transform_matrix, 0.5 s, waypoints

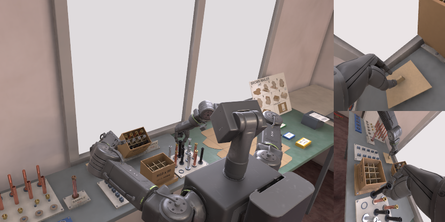R 476 -165 198, 0 0 -100, 70 71 0, 2, tips 13 29 104, 13 50 105, 5 37 55, -8 35 49, -18 35 45. L 724 125 64, 10 0 -99, -99 -10 -10, 9, tips 13 -24 105, 13 -54 106, 6 -36 63, -8 -34 56, -18 -33 50. Base. Camera -349 621 952, 68 -57 -46, -61 -79 8
right matrix: -0.711 0.704 0.004 0.476 0.704 0.711 0.002 -0.165 -0.001 0.004 -1.000 0.198; gripper: 0.002; thumb: 0.013 0.029 0.104; index: 0.013 0.050 0.105; middle: 0.005 0.037 0.055; ring: -0.008 0.035 0.049; little: -0.018 0.035 0.045
left matrix: 0.097 -0.990 0.100 0.724 -0.995 -0.097 0.004 0.125 0.006 -0.100 -0.995 0.064; gripper: 0.009; thumb: 0.013 -0.024 0.105; index: 0.013 -0.054 0.106; middle: 0.006 -0.036 0.063; ring: -0.008 -0.034 0.056; little: -0.018 -0.033 0.050
base: 0.000 0.000 0.000

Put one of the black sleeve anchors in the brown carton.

right matrix: -0.711 0.704 0.003 0.478 0.704 0.711 0.003 -0.110 0.000 0.005 -1.000 0.202; gripper: 0.000; thumb: 0.014 0.038 0.101; index: 0.014 0.041 0.102; middle: 0.005 0.038 0.053; ring: -0.008 0.035 0.048; little: -0.018 0.035 0.043
left matrix: 0.097 -0.990 0.100 0.724 -0.995 -0.097 0.003 0.125 0.006 -0.100 -0.995 0.064; index: 0.012 -0.054 0.106; ring: -0.009 -0.034 0.055; little: -0.018 -0.033 0.051
